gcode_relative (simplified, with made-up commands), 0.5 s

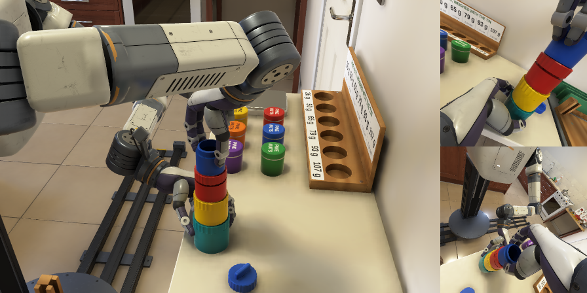R 484 -206 205, -1 -1 -100, -53 85 -1, 40, tips 15 18 125, 23 72 125, 6 73 125, -10 43 56, -22 42 51. L 483 -198 36, 32 -83 -46, -93 -36 0, 58, tips 16 -10 124, 24 -84 125, 6 -84 125, -11 -43 56, -22 -42 51. Base. Camera 480 -784 582, 3 84 -54, 100 -4 0

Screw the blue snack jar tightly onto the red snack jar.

T1 G91 G1 X0.8 Y0.6 Z-0.3 A0.4 B0.2 C-29.1 S25.1
T2 G91 G1 X0.0 Y0.0 Z0.0 A0.0 B0.0 C0.0 S43.2
